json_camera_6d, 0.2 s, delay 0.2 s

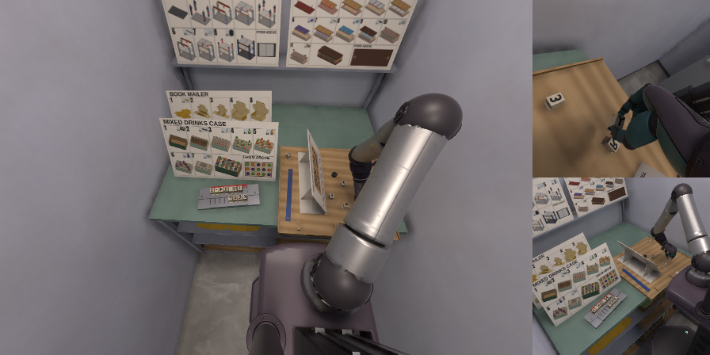R 404 113 832, 0 54 84, 38 78 -50, 9, tips 15 29 124, 15 63 125, 6 45 63, -10 42 56, -22 41 51. Base. Head 3 57. Camera 842, 0 -54 -84
{"arm": {"position": [0.404, 0.113, 0.832], "rotation": [0.924, -0.321, 0.209, 0.383, 0.778, -0.498], "gripper": 0.009, "thumb": [0.015, 0.029, 0.124], "index": [0.015, 0.063, 0.125], "middle": [0.006, 0.045, 0.063], "ring": [-0.010, 0.042, 0.056], "little": [-0.022, 0.041, 0.051]}, "base": [0.000, 0.000, 0.000], "head": [0.049, 1.001]}

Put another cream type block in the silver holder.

{"arm": {"position": [0.318, 0.114, 0.773], "rotation": [0.799, -0.513, 0.313, 0.601, 0.669, -0.438], "gripper": 0.000, "thumb": [0.017, 0.046, 0.119], "index": [0.018, 0.046, 0.119], "middle": [0.006, 0.045, 0.063], "ring": [-0.010, 0.042, 0.056], "little": [-0.021, 0.041, 0.051]}, "base": [0.000, 0.000, 0.000], "head": [0.048, 1.001]}
